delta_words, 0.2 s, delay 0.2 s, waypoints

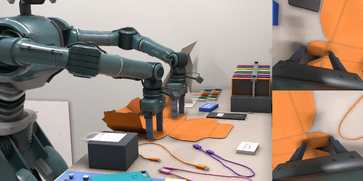R 51 413 1395, 2 100 4, -40 4 -92, 80. L 153 411 1643, -2 100 -7, -39 -7 -92, 80. Base. Camera 432, -1 19 98, 100 3 0

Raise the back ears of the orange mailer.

R down 9 tipaway 0 L down 9 near 1 tipaway 0 B500499500
